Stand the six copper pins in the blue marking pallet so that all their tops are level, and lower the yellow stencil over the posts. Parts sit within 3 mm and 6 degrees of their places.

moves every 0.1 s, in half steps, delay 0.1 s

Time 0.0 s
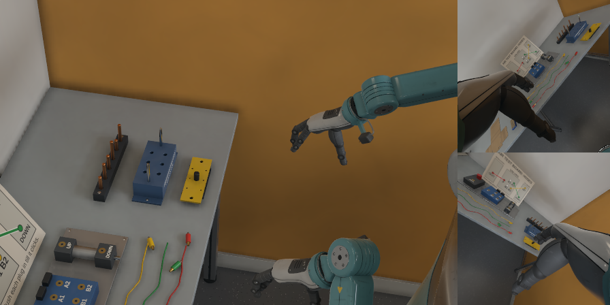C544 R566797563500600500407500538096t515488623i521606624m504606625e660732557 L543801465500600500593500462096t515512623i521394624m504394625e565795396

hold
B502498501
B506495502
B511489503
B517483505
B523478508
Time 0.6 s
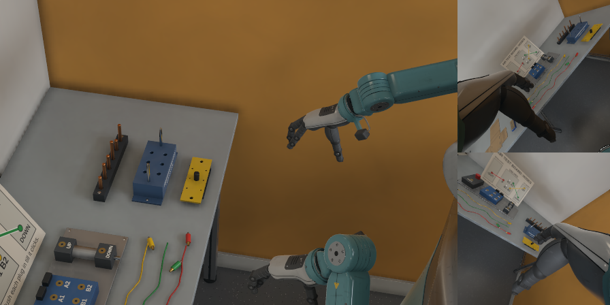C544 R562796568500600500407500537096t515488623i521606624m504606625e656732563 L540801469500600500593500463096t515512623i521394624m504394625e563795401

B528473510
B532469511
B536465512
B540461513
B544458514
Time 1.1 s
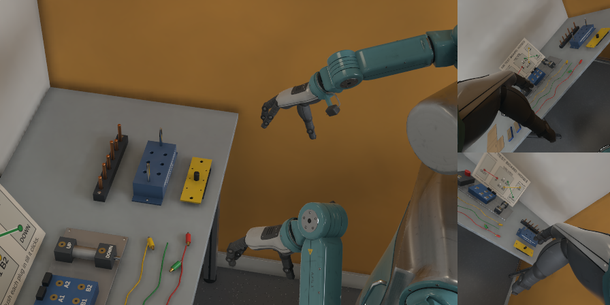C544 R546796589500600500405500533096t515488623i521606624m504606625e639732588 L528801489500600500595500467096t515512623i521394624m504394625e554795422

B547455515
B549454516
B550453517
B550452517
B550451517
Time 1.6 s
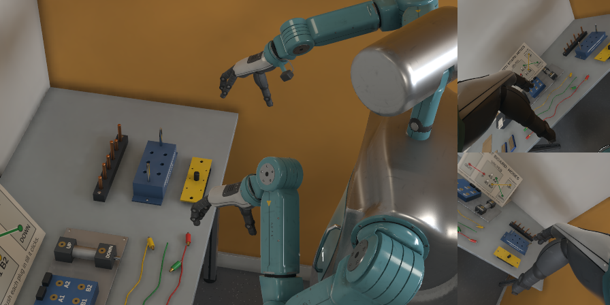C544 R520796617500600500404500527096t515488623i521606624m504606625e613732622 L508801517500600500596500473096t515512623i521394624m504394625e538795451

B550452516
B549453516
B548455516
B545457515
B541460514
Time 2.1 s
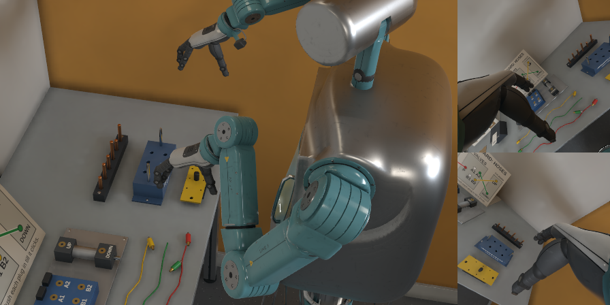C544 R492797645500600500402500521096t515488623i521606624m504606625e586732655 L487801543500600500598500479096t515512623i521394624m504394625e521795480

B538464513
B534468511
B529472509
B524476508
B519481507
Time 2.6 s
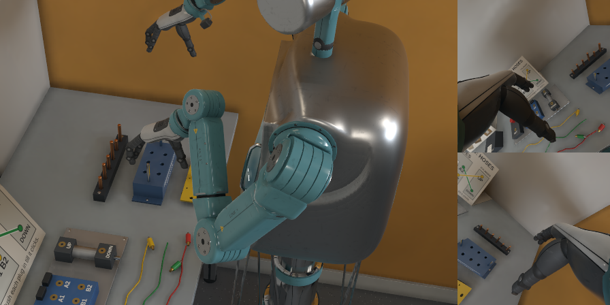C544 R473797662500600500401500517096t515488623i521606624m504606625e566732676 L472801560500600500599500483096t515512623i521394624m504394625e509795498

B514487505
B508492502
hold
hold
hold
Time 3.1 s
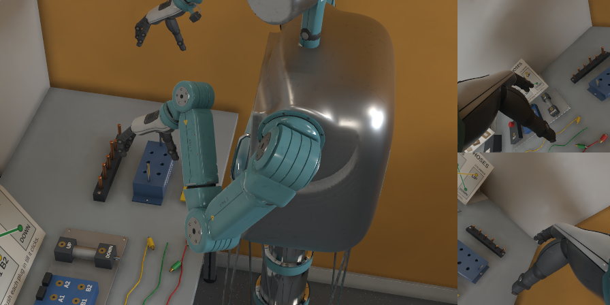C544 R469797665500600500401500516096t515488623i521606624m504606625e562732680 L469801564500600500599500484096t515512623i521394624m504394625e506795502

hold
Ri501500500
Ri502500500m501500500
Ri502500500m502500500
Rm502500500
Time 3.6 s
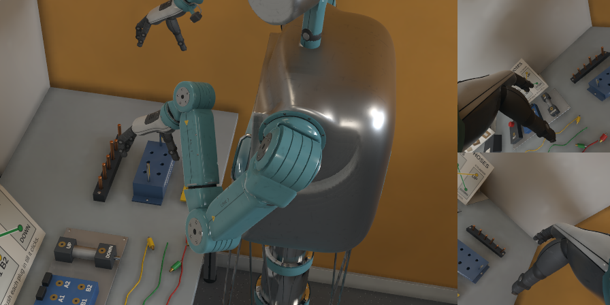C544 R469797665500600500401500516096t515488623i523605624m505606625e562732680 L469801564500600500599500484096t515512623i521394624m504394625e506795502

hold
hold
hold
R492518493500500497500t500501500i500497501m500499500
R482540484498500496500t500506501i500490501m500493500
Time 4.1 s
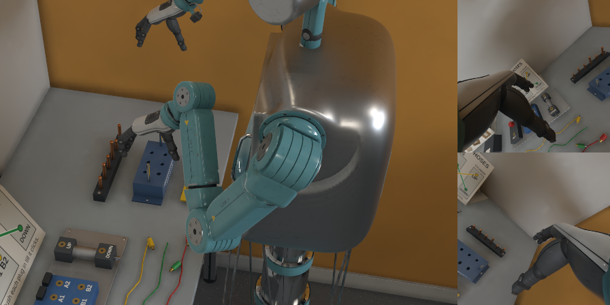C544 R469798665501600500401501516096t515488623i523605624m506606625e561735680 L469801564500600500599500484096t515512623i521394624m504394625e506795502

R469566475500500494500t500511501i500486501m500488500
R461586469500500494500t500515501i501488500m500488500
R455598463499502492500t500513500i501490500m500488500
R455600460499502492500t500512500i500489500m500488500
R455596460499500492500t500513500i500489500m500488500
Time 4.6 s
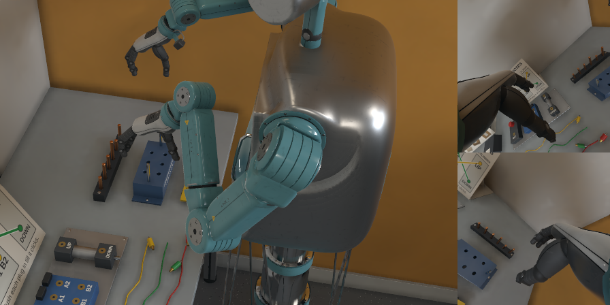C544 R459820657508600498402508516065t515507624i524585626m506588625e550764671 L469801564500600500599500484096t515512623i521394624m504394625e506795502

R459590464498500493500t500513500i500489500m500488500
R468570472500500494500t500511500i500488500m500488500
R479546482501500496500t500509500i500487500m500488500
R488524492500500497500t500509500i500488500m500488500
R495512496t500510500i500494500m500495500
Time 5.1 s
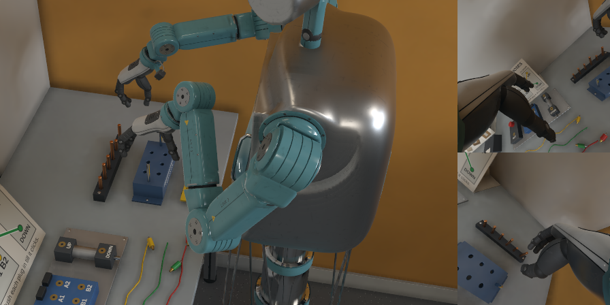C544 R452836650514599498402514516029t515523625i524566626m506569626e540774662 L469801564500600500599500484096t515512623i521394624m504394625e506795502

Rt500503500i500497500m500495500
Rt500504500m500496500
Rt500503499i500497499m500497499
Rt501513497i499493498m500494498
Rt500502500i500499500m500499500
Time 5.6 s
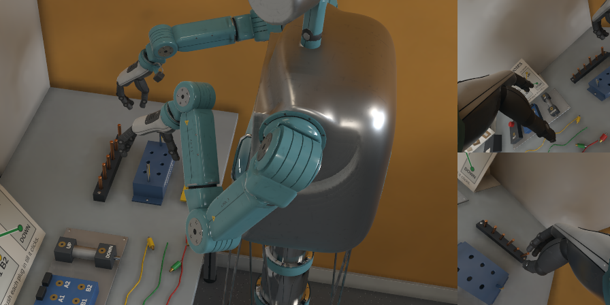C544 R452836650513599497402514516014t515532624i524560625m506562625e540775662 L469801564500600500599500484096t515512623i521394624m504394625e506795502

Rt500506498i499498499m500496499
R498502499t499495501i500504501m500502501
R488510487500500503500
R474520472502500507500
R454534455502500513500
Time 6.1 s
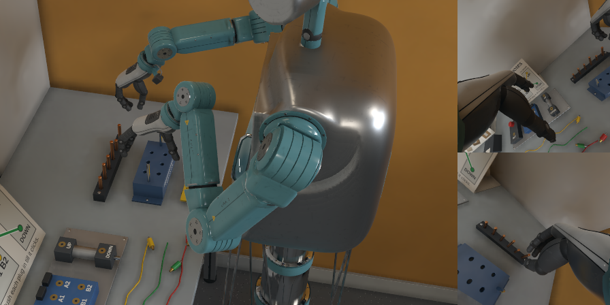C544 R449838647511599498402511516016t515531624i523563625m506562625e538777660 L469801564500600500599500484096t515512623i521394624m504394625e506795502

R441546440502500515500
R436556433504500517500
R442564439504500517500
R462572456502500515500
R480572477502500513500
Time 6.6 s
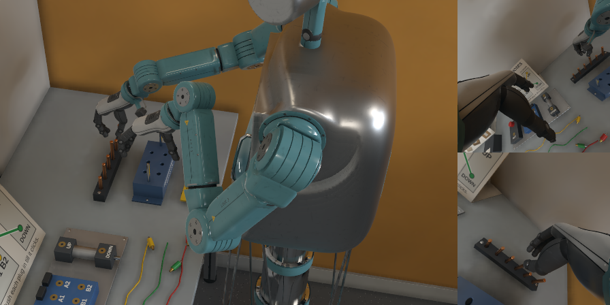C544 R434853633498600500401498516017t515531624i523563626m506563625e528787643 L469801564500600500599500484096t515512623i521394624m504394625e506795502

R494554492502500510500
R500530497
R500512500
R502504501
hold
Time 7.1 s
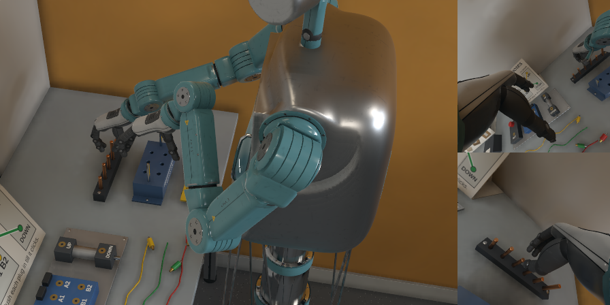C544 R433861632494600501402494516017t515531624i523563626m506563625e527789639 L469801564500600500599500484096t515512623i521394624m504394625e506795502

hold
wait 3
R499500502
hold
R497500500
hold
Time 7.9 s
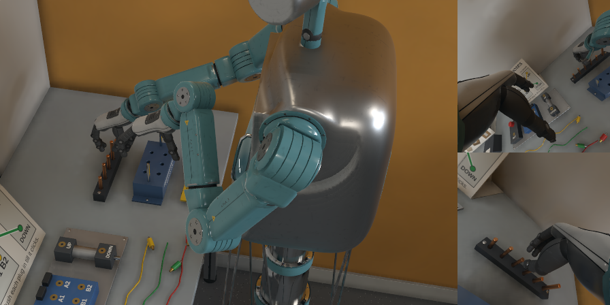C544 R433861632494600501402494516017t515531624i523563626m506563625e527789639 L469801564500600500599500484096t515512623i521394624m504394625e506795502

hold
R500500500
R500508500
R500520500
R500534500
R500546500
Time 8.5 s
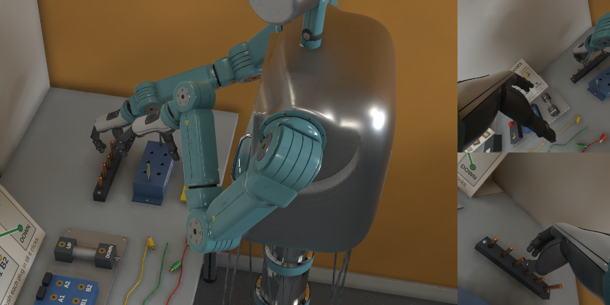C544 R433864632494600501402494516017t515531624i523563626m506563625e526789637 L469801564500600500599500484096t515512623i521394624m504394625e506795502

R500544500t500504500i500494500m500495500
R501530498
R501516498502502501500t500504501i500494500m500495500
Rt500504501i500494500m500495500
Rt500504500i500494500m500495500
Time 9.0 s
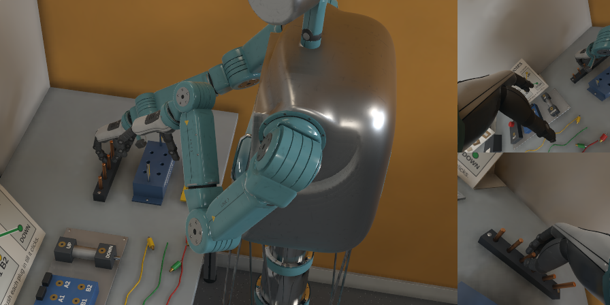C544 R433872632493600501402493517007t515535625i524557626m506557625e523790632 L469801564500600500599500484096t515512623i521394624m504394625e506795502

Rt500506500i500494500m500495500
Rt500504499i500498499m500499499
R500498500t501508497i499497498m500498498
R500486500t501509496i499497498m500497497
R499468502t501509497i499496499m500495498
